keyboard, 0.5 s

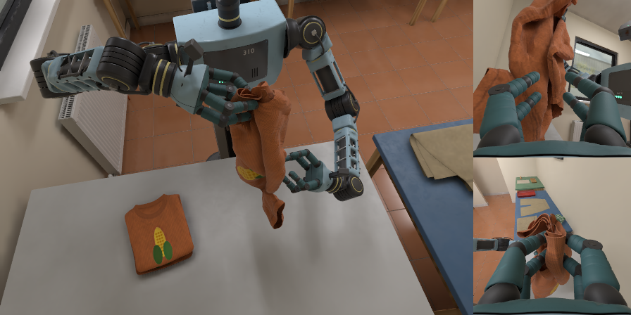R -5 378 349, 93 35 -13, -13 -2 -99, 2, tips 16 -6 131, 19 12 132, -19 9 132, -19 -8 131. L 97 643 371, -82 -57 3, 14 -16 98, 36, tips 19 26 130, 19 -26 130, -19 -26 130, -19 26 130. Base. Camera 1753, -5 84 53, 100 6 0

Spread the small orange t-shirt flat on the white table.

R> x2 L> a21 r16 w5 z4 thumb 0 7 2 index 0 -10 3 middle 0 -10 3 ring 0 10 3
